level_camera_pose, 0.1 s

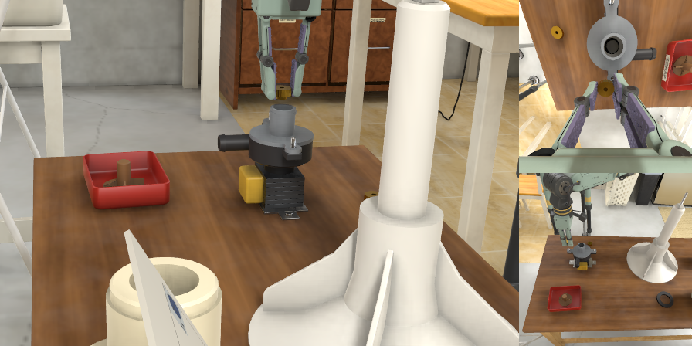R 44 297 1138, 1 100 0, -98 1 -18, 24. Camera 1106, 2 35 94, 100 -4 0
R511574534501600500402501482024

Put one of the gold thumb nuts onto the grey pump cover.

R508577534500600499404500474015
